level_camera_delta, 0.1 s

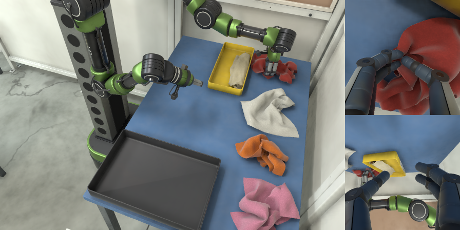R 70 742 824, 32 71 63, -90 3 43, 45, tips 0 -32 146, 12 31 147, -12 31 147. L 462 878 1038, 0 100 -2, 3 2 100, 0, tips 0 7 141, 12 -7 144, -12 -8 144. Base. Camera 892, 0 75 66, 100 0 0

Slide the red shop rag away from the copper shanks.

R501500500500500500499t500500500i500500500m500500500 L500505501500500500505t500505503i500497502m500498502 B500500500
